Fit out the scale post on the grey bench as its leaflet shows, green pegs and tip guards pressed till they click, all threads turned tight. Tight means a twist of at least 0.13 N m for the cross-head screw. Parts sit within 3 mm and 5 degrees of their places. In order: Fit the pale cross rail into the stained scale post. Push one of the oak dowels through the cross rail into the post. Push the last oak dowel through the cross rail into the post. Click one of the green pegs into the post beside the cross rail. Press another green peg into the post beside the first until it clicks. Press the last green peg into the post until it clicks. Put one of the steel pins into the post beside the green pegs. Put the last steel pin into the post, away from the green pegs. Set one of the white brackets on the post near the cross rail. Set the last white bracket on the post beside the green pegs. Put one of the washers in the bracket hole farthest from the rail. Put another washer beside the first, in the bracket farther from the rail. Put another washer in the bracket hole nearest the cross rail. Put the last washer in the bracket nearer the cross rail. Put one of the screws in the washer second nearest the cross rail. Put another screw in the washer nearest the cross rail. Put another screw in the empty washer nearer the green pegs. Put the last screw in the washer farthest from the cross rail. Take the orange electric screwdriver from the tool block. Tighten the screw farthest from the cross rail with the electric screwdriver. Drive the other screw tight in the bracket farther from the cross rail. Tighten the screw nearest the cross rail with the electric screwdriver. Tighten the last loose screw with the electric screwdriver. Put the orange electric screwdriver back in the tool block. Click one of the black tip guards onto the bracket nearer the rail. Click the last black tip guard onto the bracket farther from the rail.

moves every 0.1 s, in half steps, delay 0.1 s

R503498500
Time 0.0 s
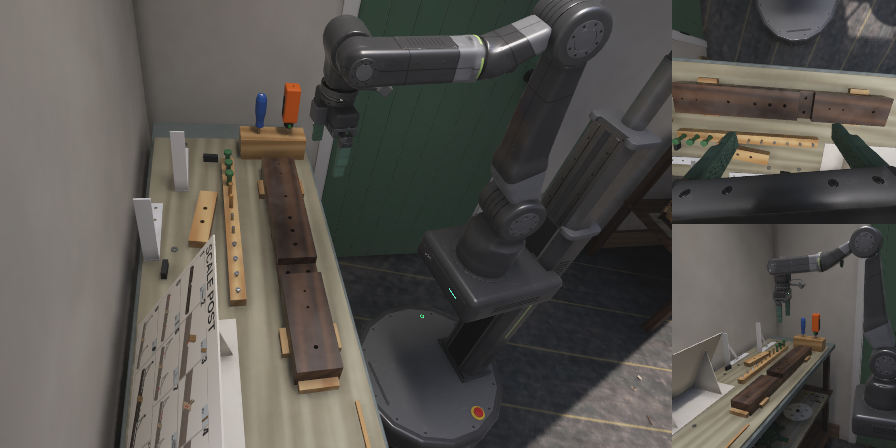C543 R519637443500600500538500407110e609557450

R503494500
R501480499e500482500
R500462500e500464500
R501452501e500456500
R503454500e500458500
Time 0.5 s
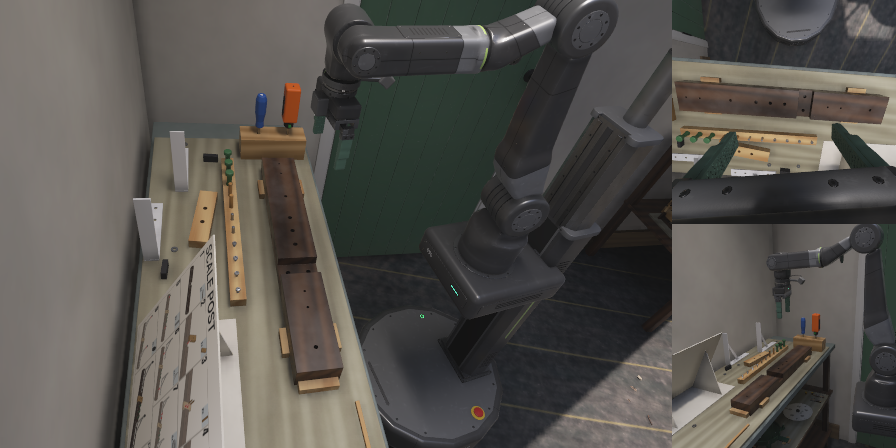C543 R519631443500600500538500407110e609554450

R503460500e500458500
R503476500e499468499
hold
hold
hold
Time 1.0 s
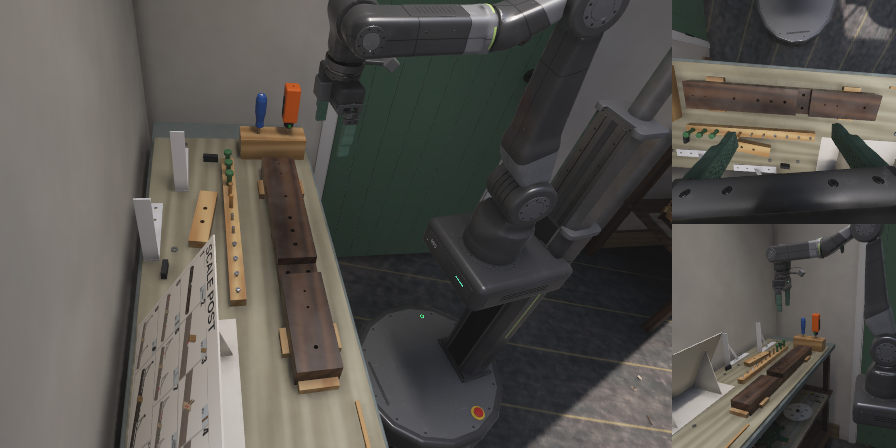C543 R519624443500600500538500407110e609545450

hold
hold
B502497498
B507488493
B515475485
B522463478
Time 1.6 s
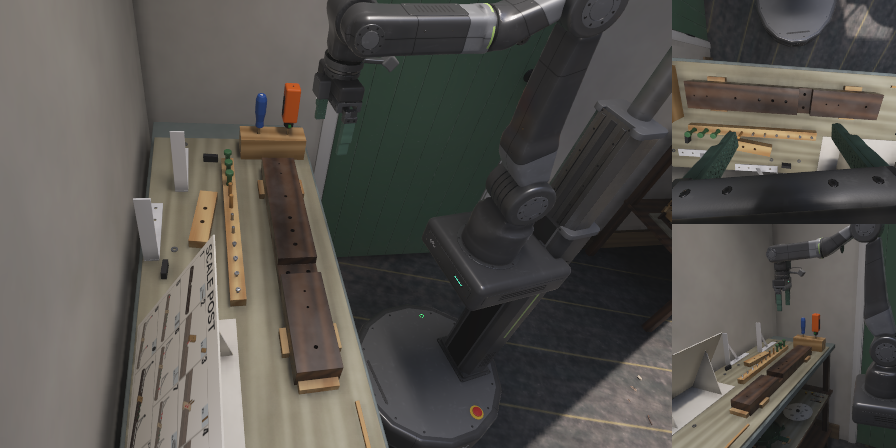C543 R518624445500600500537500407110e607545451

B527455473
B530450470
B530450469
B527453471
B523461476
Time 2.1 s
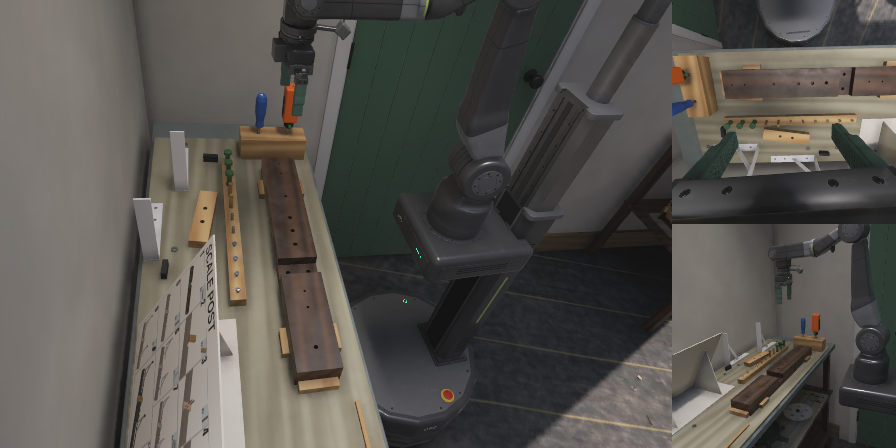C543 R492624479500600500527500404110e580545477

B517472483
B509485491
hold
hold
hold
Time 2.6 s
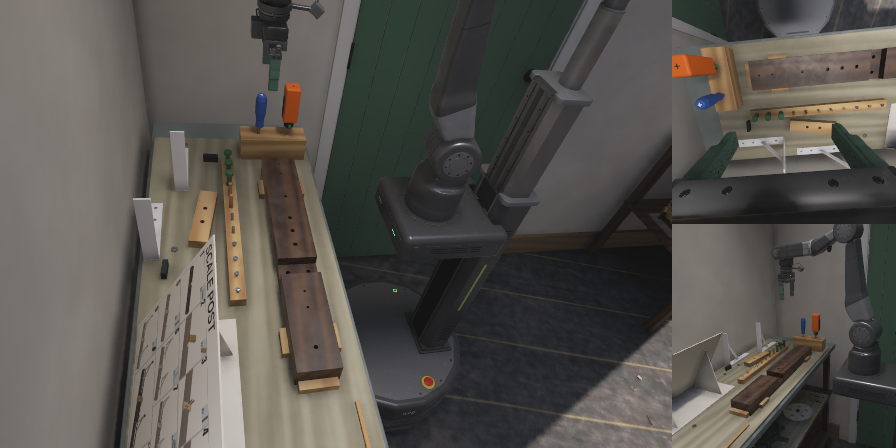C543 R484624494500600500522500403110e574545485

hold
R499500501
hold
hold
R500486486500486500500
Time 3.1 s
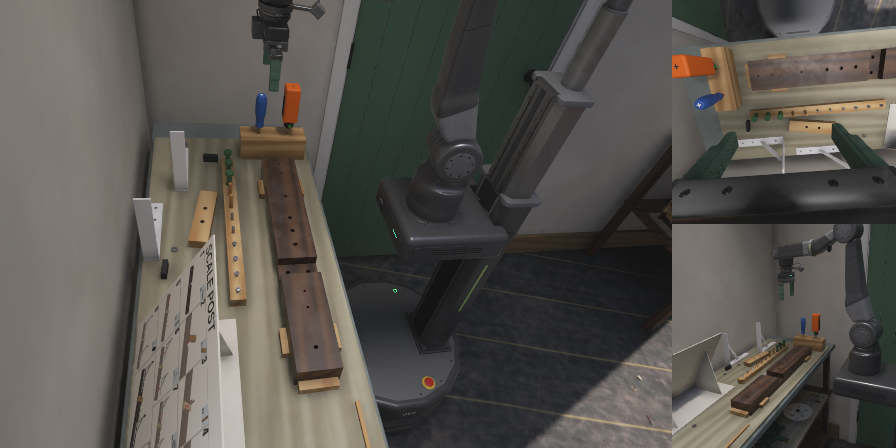C543 R484624493500600500522500403110e574545485

R498474469501472501500
R497476453501464501500
R497486448503464500500
R496494443503462500500
R495496442501462501500
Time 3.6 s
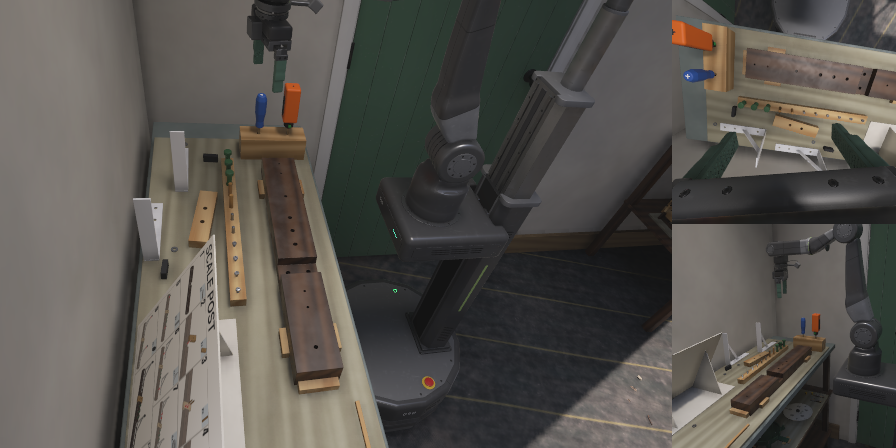C543 R483620481499600502551502414110e574545482

R495498442501462501500
R495500442501462501500
R495502442501462501500
R493502443500462500500
R495504445500462500500
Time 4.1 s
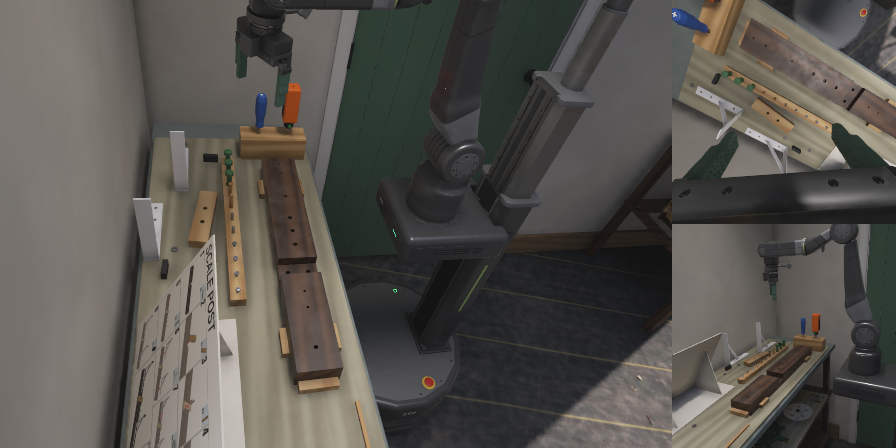C543 R481620467498600503576504435110e573546479

R495504445501462501460
R495504442501462501460
R495504442501462501460
R493506443501462501500
R495506445501462501472
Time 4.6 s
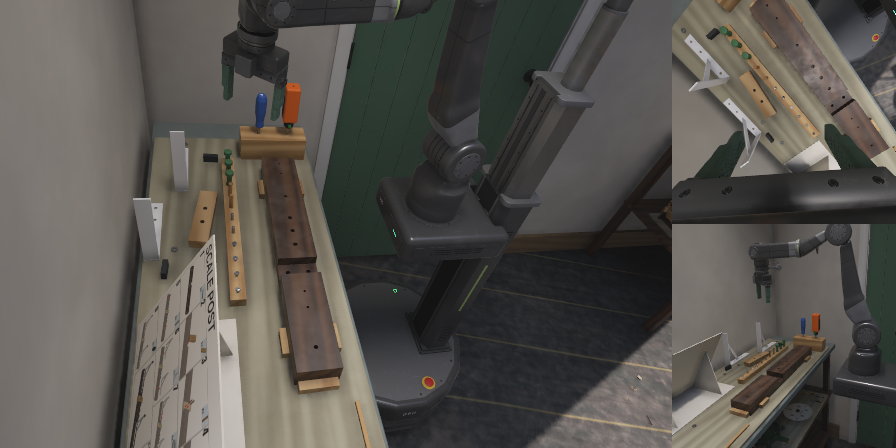C543 R479622450496600504595505469072e569547472

R495506445501462501500
R496506443501462501500
R496506443501462501500
R493506443500462500500
R495506445500462500500
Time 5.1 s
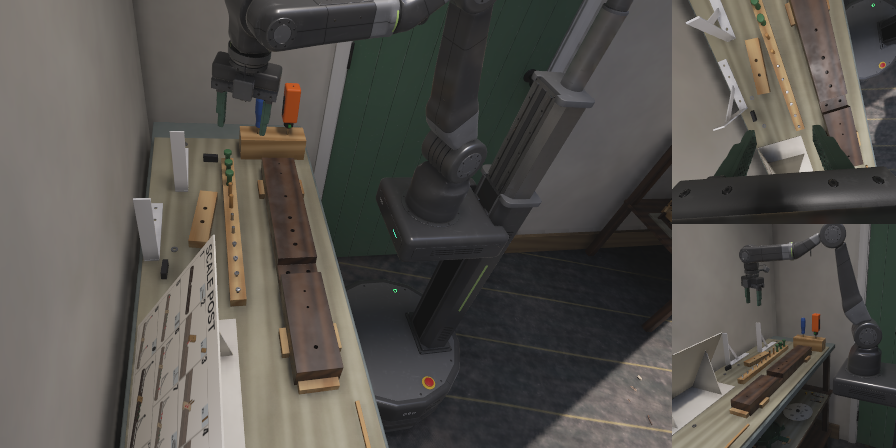C543 R477624434494600503600506505065e565550466

R495508445501462501500
R496506443501462501500
R496506443501464501500
R496506443501464501500
R496506443501462501500
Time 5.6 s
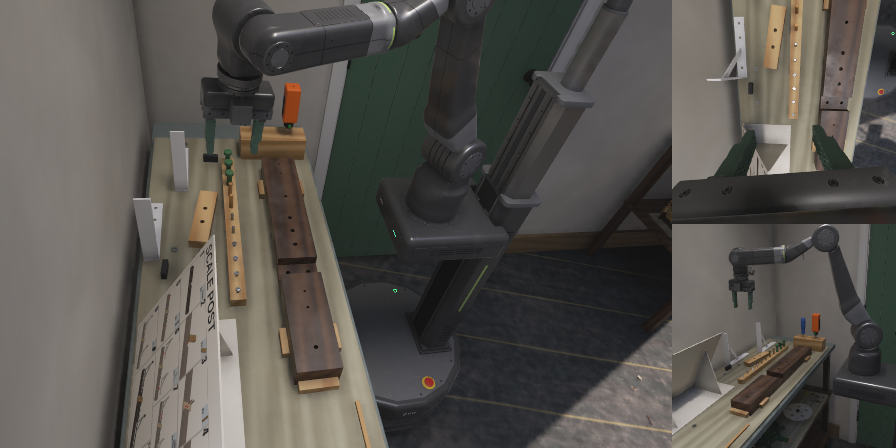C543 R475626419492600503592506539065e561553458

R495506445501462501500
R496506446501462501500
R498506445501462501500
R498506445500462500500
R498506445500462500500
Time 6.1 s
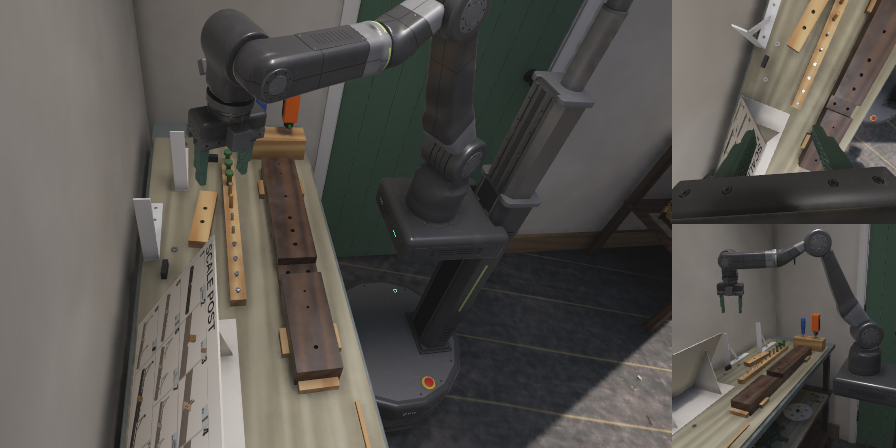C543 R473628404491600502575506566065e558557452

R496506443501462501500
R496506443501462501500
R498504445501462501500
R498504445501462501500
R499504443501462501500
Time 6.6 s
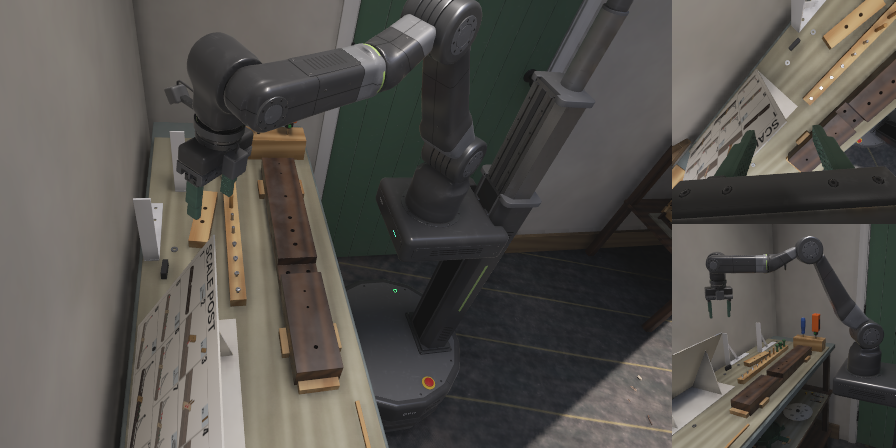C543 R472630387490599500543504590065e553564441

R499504443500462500500
R499504446500462500500
R500504445501462501500
R500504445501462501500
R500502445501464501500
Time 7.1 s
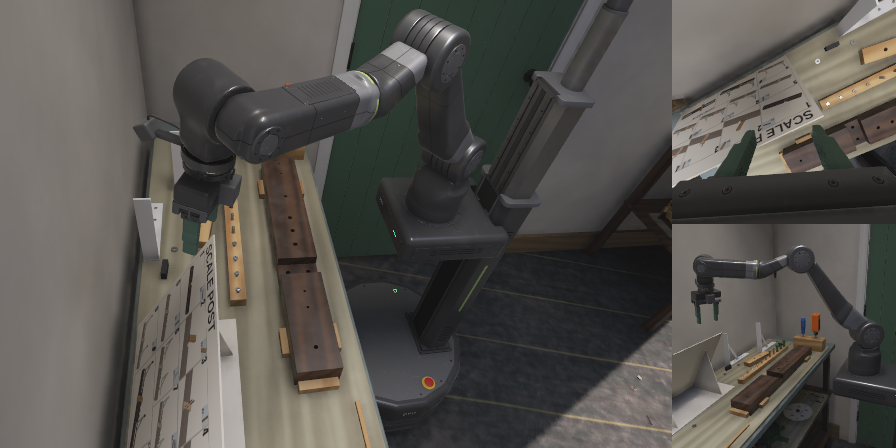C543 R471631371490599498509503600065e550572431

R500502450500468500500
R502500473500480500500
R502500493
R503496503
hold
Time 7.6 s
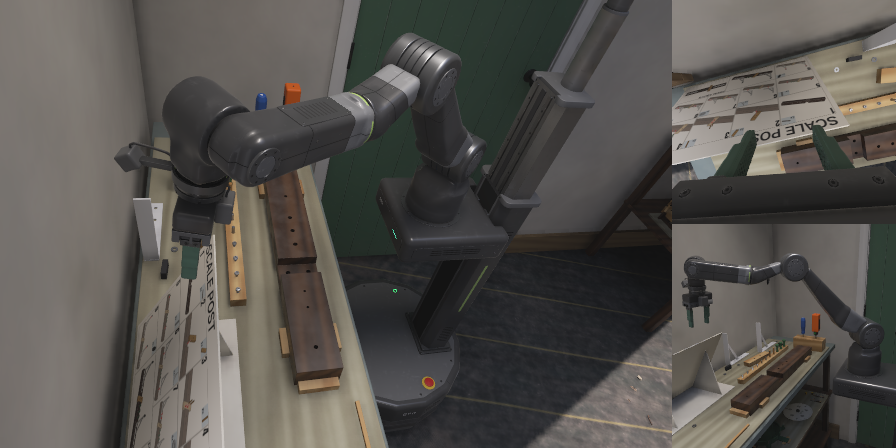C543 R471632364490599497493502600065e548577426

hold
hold
R501496504
R503496506
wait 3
R502486517499512501500
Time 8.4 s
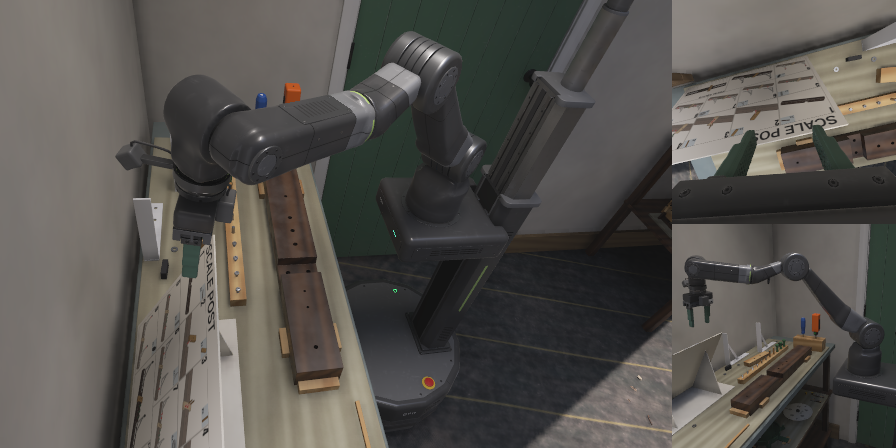C543 R471632365490599497493502600065e548577426

R502474534497526500500
R501472548499534499500
R500482552499538499500
R500490555499538499500
R501490557499538499500
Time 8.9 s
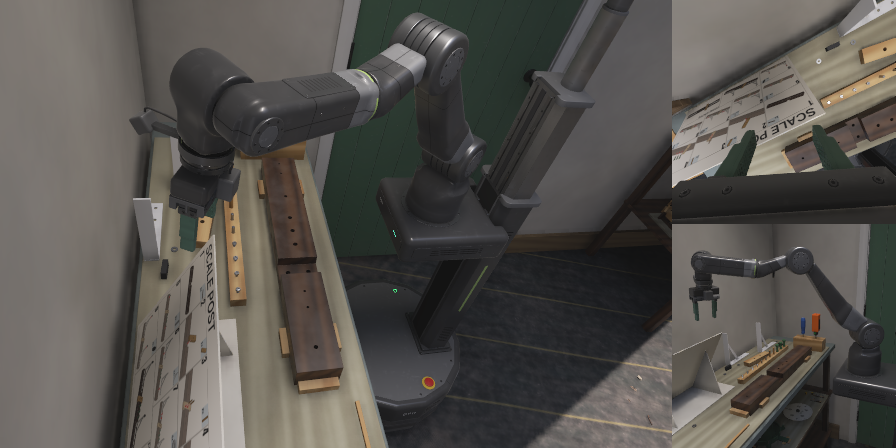C543 R471627374490599498520504598065e550571432

R500492558499538499500
R500492558499536499500
R501492557497536500500
R501494557497536500500
R501494557499538499500
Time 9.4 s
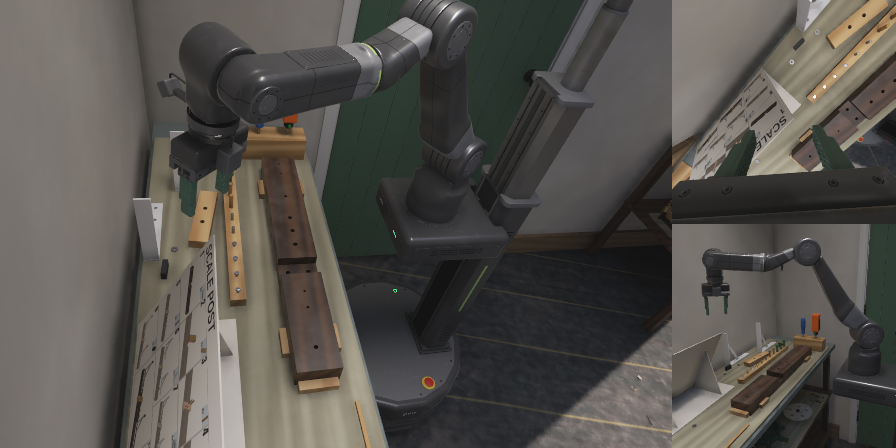C543 R471626389490600499552505585065e552564441

R500496558499538499500
R500496558499536499500
R500494558499536499500
R501496557499538499500
R501496557499538499500
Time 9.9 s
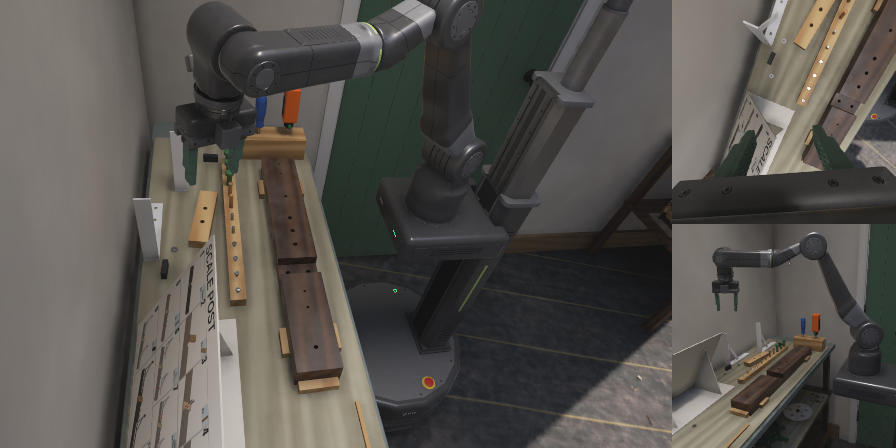C543 R470625404492600501578506562065e555559449

R501496557499536499500
R500496558500536500500
R500496558500536500500
R500496555499538499500
R500496555499538499500
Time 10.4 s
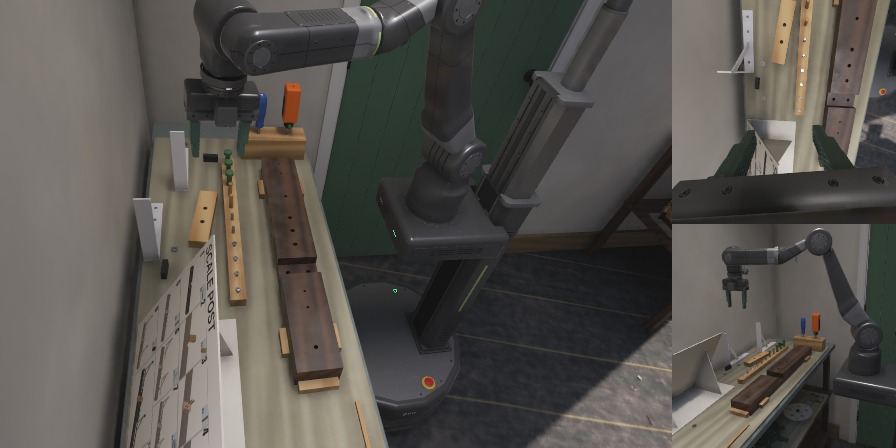C543 R470624419493600502595506531065e557555456

R501498557499536499500
R501498557499536499500
R501496557499538499500
R501498557499538499500
R501498557499536499500
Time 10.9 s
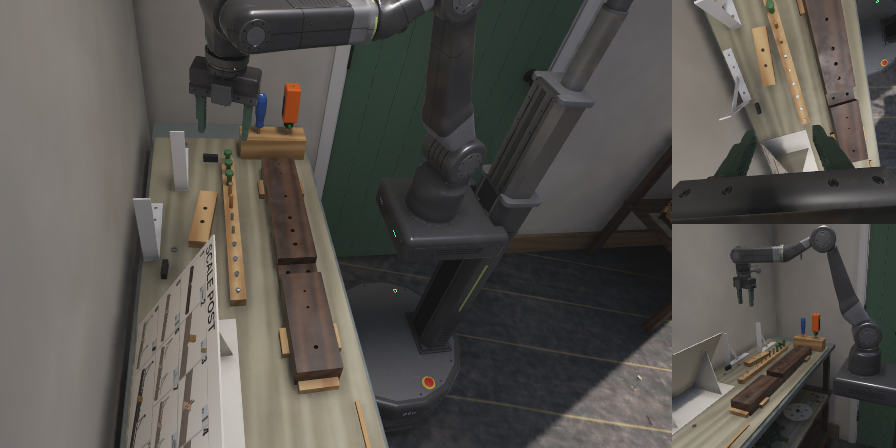C543 R469624433496600502600504496065e558553463

R502498555499536499500
R501498554500536500500
R502500555500538500500
R502500555497538500500
R502498555497536500500
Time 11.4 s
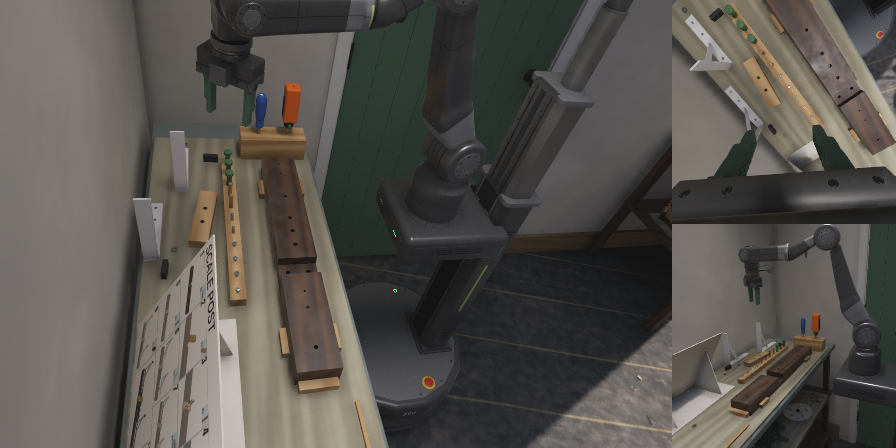C543 R469624449497600502591503459065e560551470

R502500555499536499500
R501504554499538499500
R501504554499538499500
R502506555499536499500
R505512553499536499500
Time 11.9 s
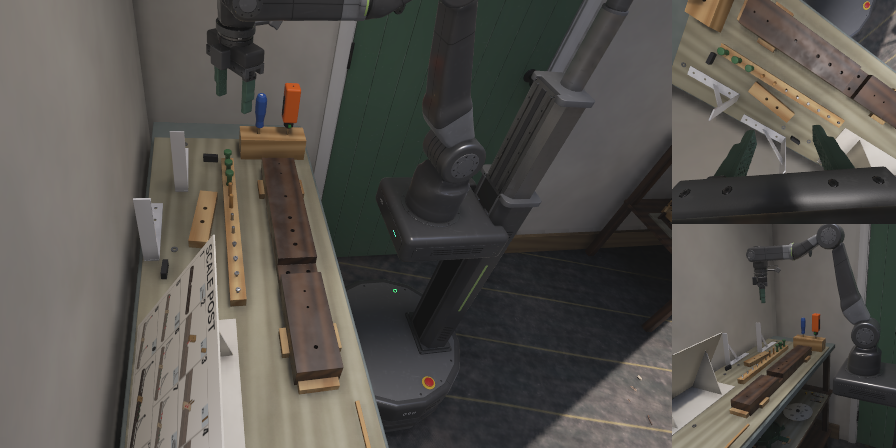C543 R469625464499600501572501431065e560550475

R504520543500536500500
R503526533500532500500
R502520520500520500500
hold
hold
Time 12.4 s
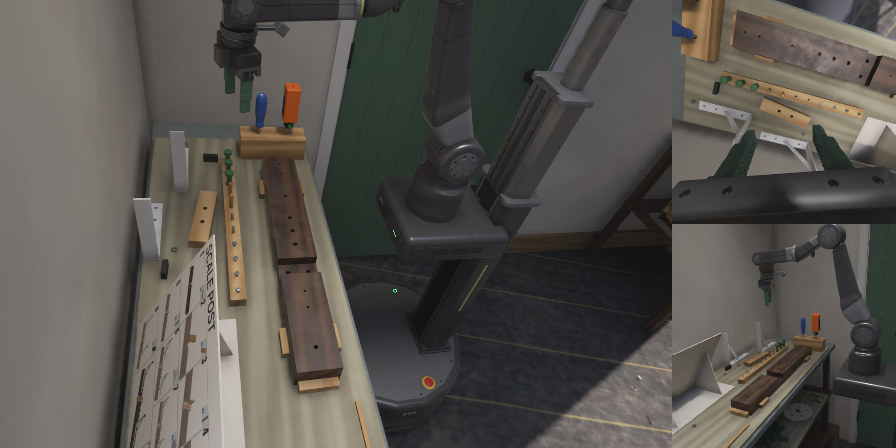C543 R469630471500600500554500416065e559550477

R504498499500500500500
R501502499500498500500
R492522488500488500500
R482546475500478500500
R474568467500470500500
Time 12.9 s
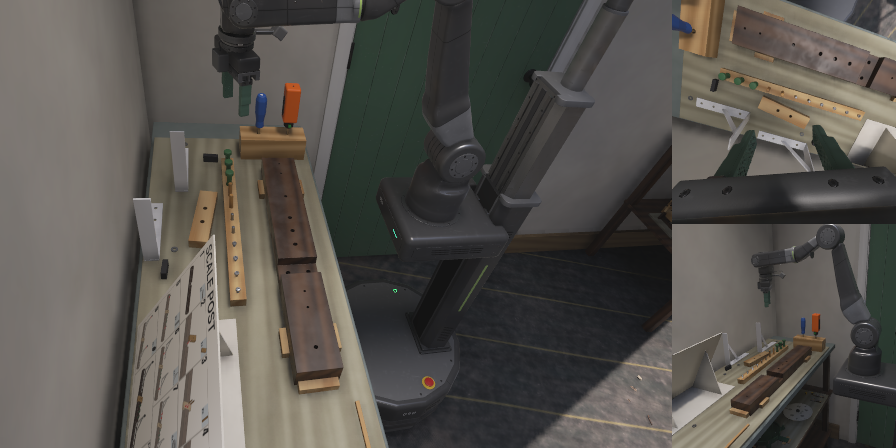C543 R467635469500600500561500421065e556551476

R471580464500464500500
R471584464500462500500
R474586467499462501500
R477588470499462501500
R480588470499462501500
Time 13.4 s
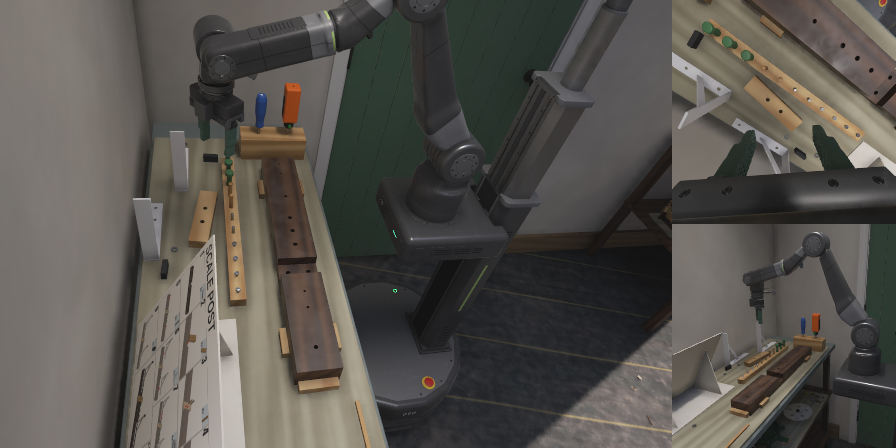C543 R460656460500600500582500443065e545558470

R481590468500462500500
R484590471500462500500
R485590473499462501500
R488590473499462501500
R491592473500462500500
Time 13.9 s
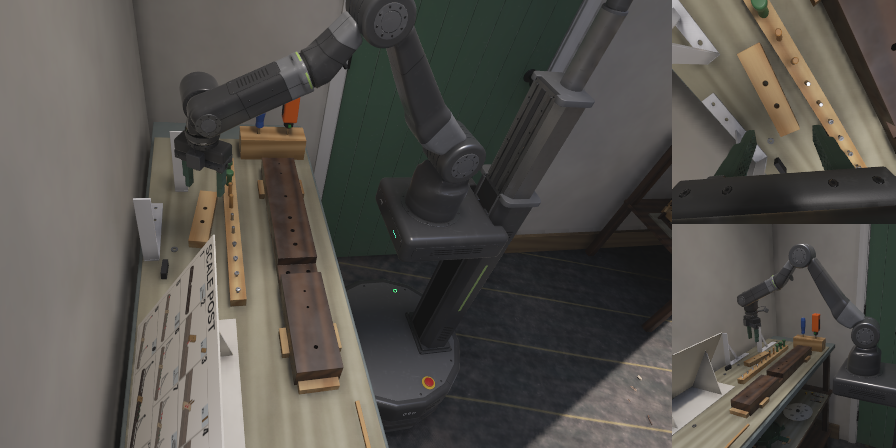C543 R455681452501600500597499476065e532569463

R492592471501464501500
R495582474500466503500
R499570482499472501500
R502546490499484501500
R500522497500494500500
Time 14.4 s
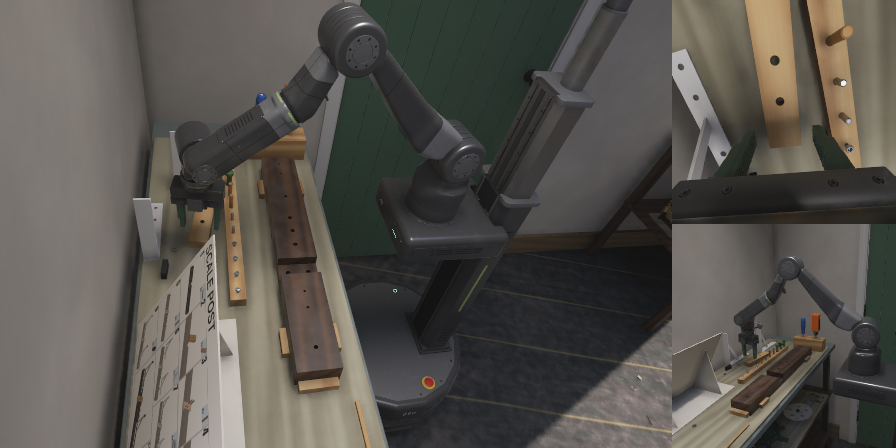C543 R453703446500600500600500506065e522581456

R500504500
R501500501
hold
hold
R501514501
R501528501
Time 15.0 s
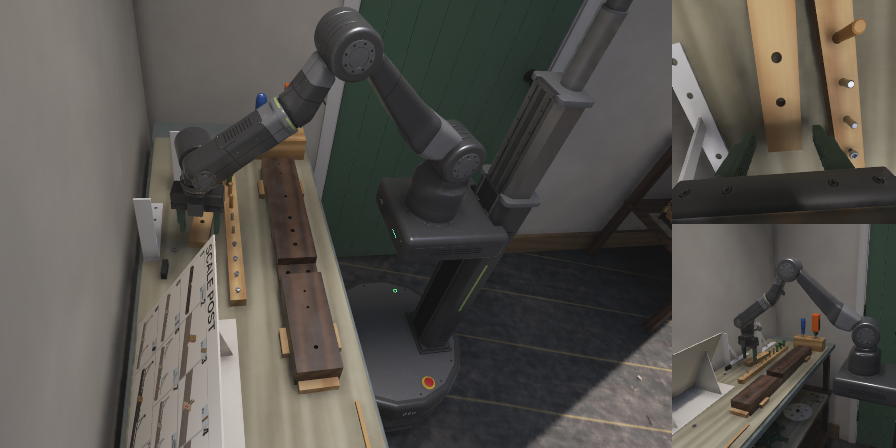C543 R453705445500600500600500507065e521583455

R501532501
R501522501
R503512500
hold
hold
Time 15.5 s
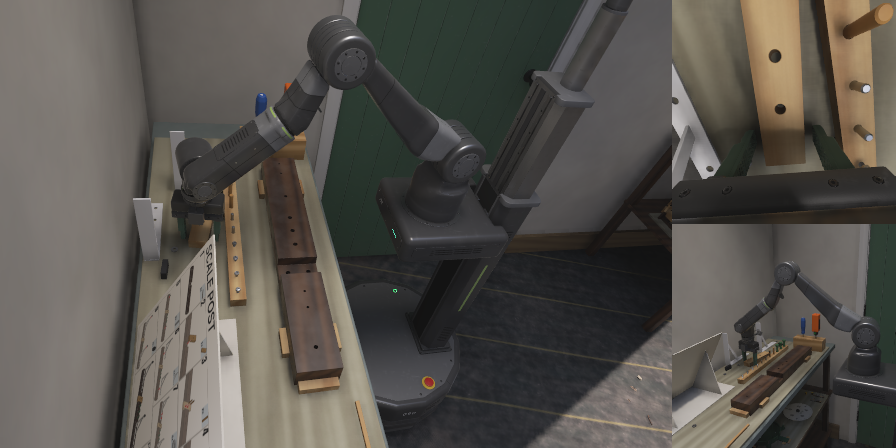C543 R453711445500600500600500507065e518586454

R501498501499500501460
R501498501499500501460
R501498501500500500460
hold
R501500501500500500460
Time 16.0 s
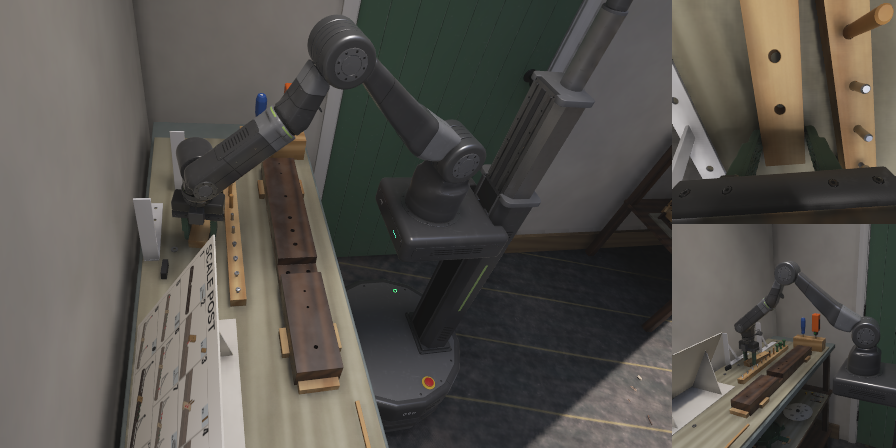C543 R453711446500600500600500507044e518586454

R501500501500500500490
R501500501500500500490
R501500501500500500490
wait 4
R501494501
R500484500500502500500
R496454493500510500500
R491426487500520500500
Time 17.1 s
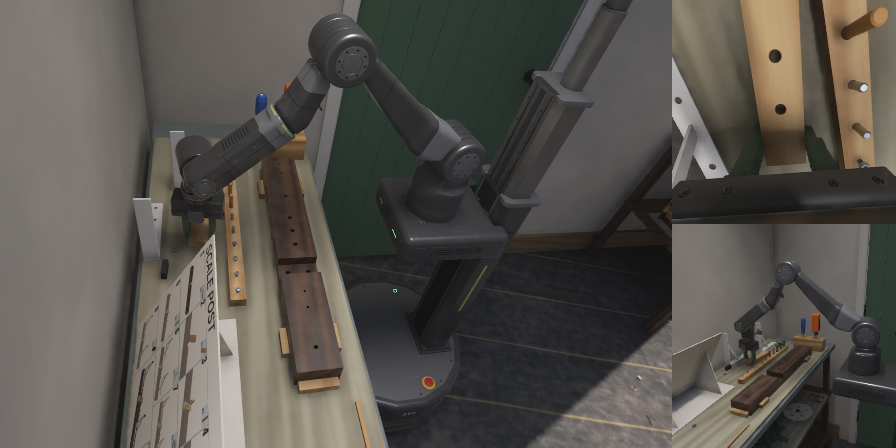C543 R453709445500600500600500505044e518586455

R488410478499528499500
R488408473499534499500
R490406466499536499500
R494408462499536499500
R501410458499536499500
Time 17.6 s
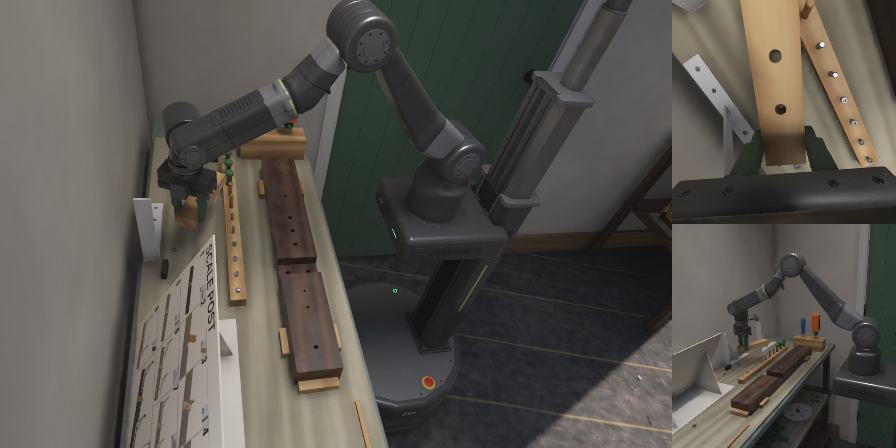C543 R450685438501600498597499477044e525577455

R509414454499536499500
R523420448500536497500
R536430445500536497500
R556452445499534499500
R572476451499534499500
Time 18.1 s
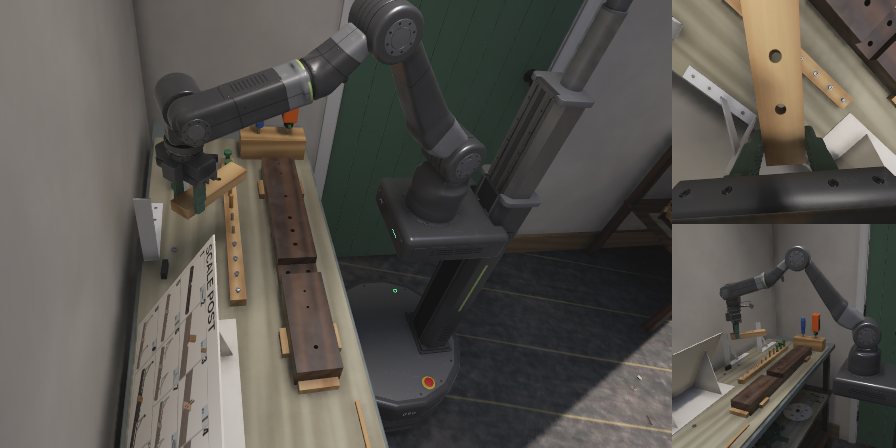C543 R457664423502600497582497443044e537569452

R585502465499536499500
R588524477497536497500
R587542490497536497500
R581552498499536499500
R578560504499536499500
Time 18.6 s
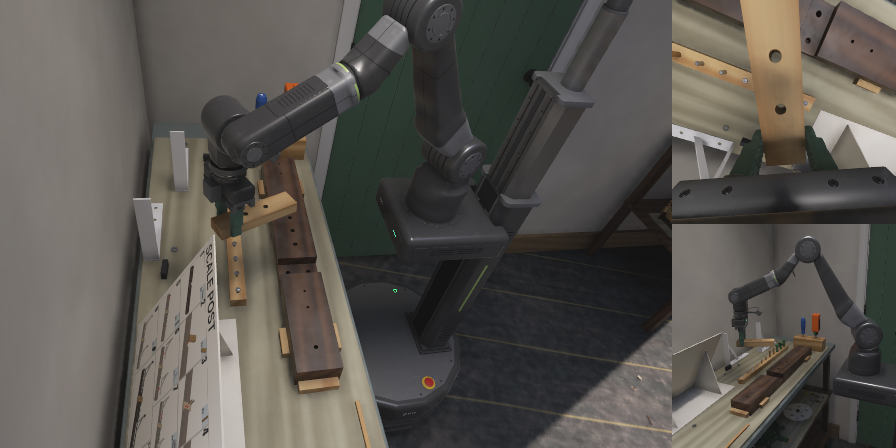C543 R477670417502600495561495421044e547562451

R575564509500536497500
R569566515500536497500
R563570518499534499500
R552568514497530497500
R539558513499526499500
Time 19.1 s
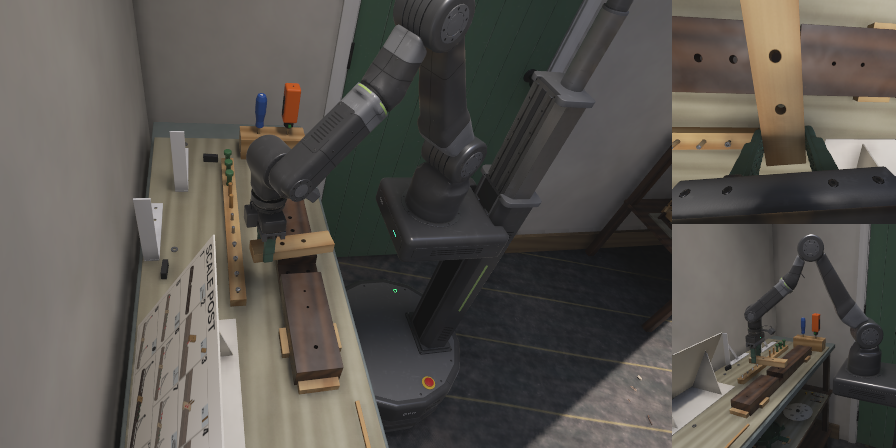C543 R496690420501600493529493405044e551561448

R520538509499516499500
R507520504
hold
R501500501
hold
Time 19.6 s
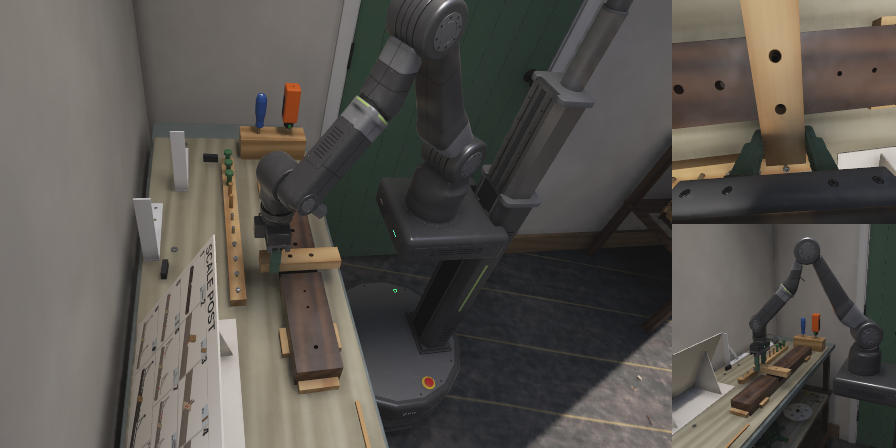C543 R499696421502600493522493403044e549563446

hold
R503502500
R504506502501500499500
R504506502
R503506503
R501504504
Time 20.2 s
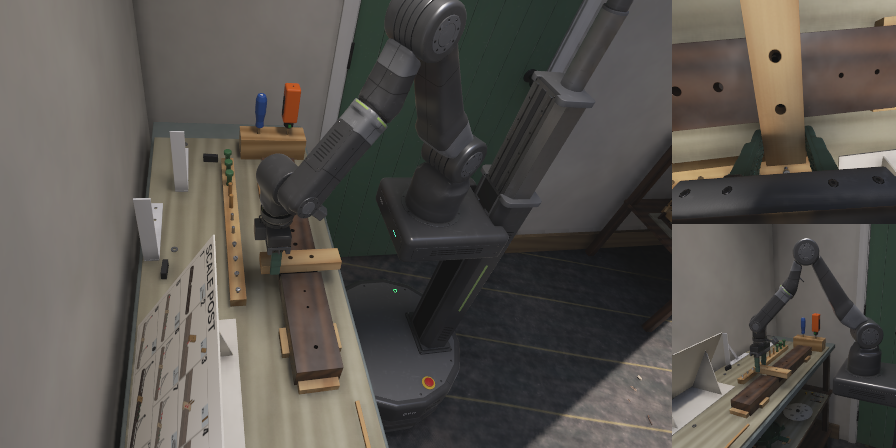C543 R499698420502600493522493403044e548564445

R501502507
R501502504501500501500
R503504503504500502500
R503508500510500502500
R501508499511500503500
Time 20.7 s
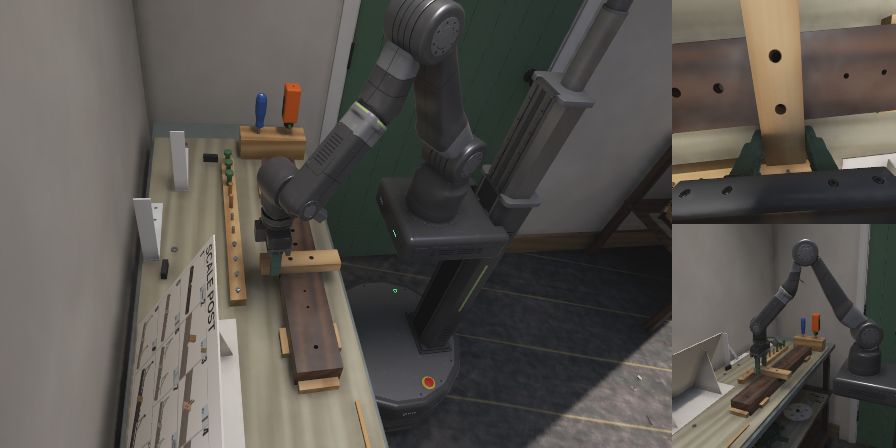C543 R499700421501600497522497403044e548565443

R500504500
R501500501
R501498501500500500500
R501498501
hold
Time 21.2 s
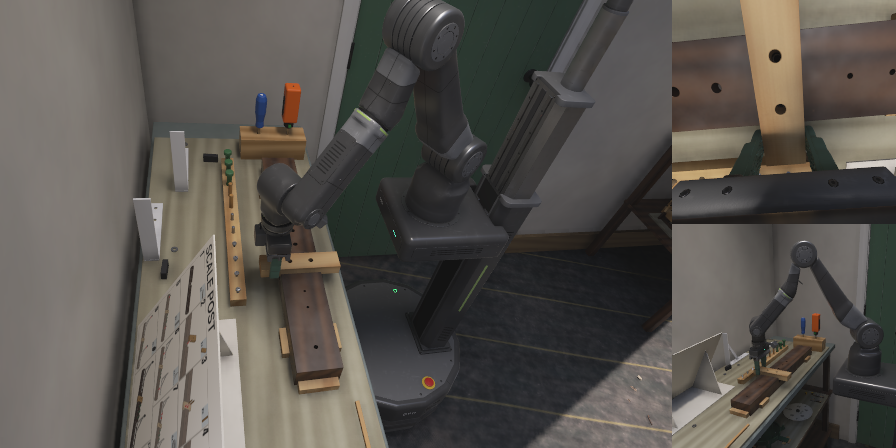C543 R499701421500600500522500403044e548566442

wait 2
R503508503
R503518503
R501520501
R501512501
R501504501
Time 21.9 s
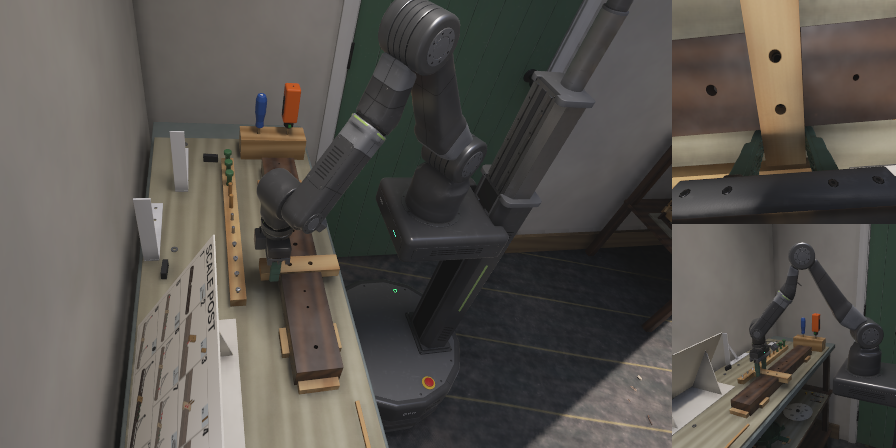C543 R499704421500600500522500403044e546568441

hold
hold
R503500503500500500516
hold
hold
hold
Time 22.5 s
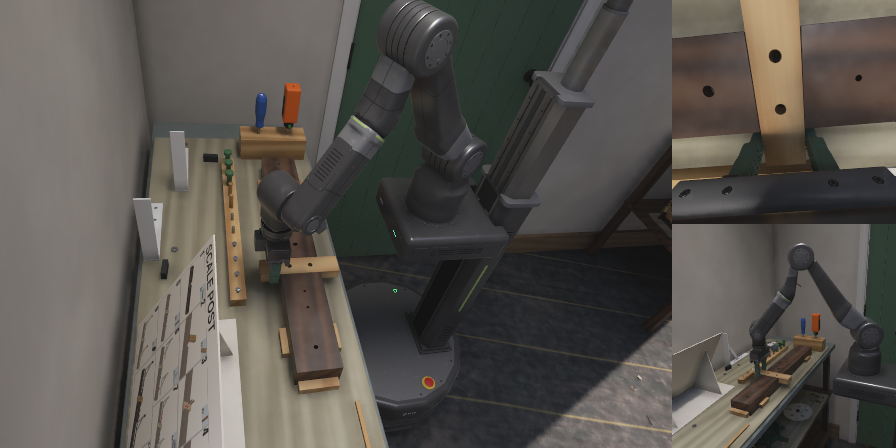C543 R499705421500600500522500403060e546568440

hold
hold
R501476501
R498456504
R489454521
R476468542500500500466
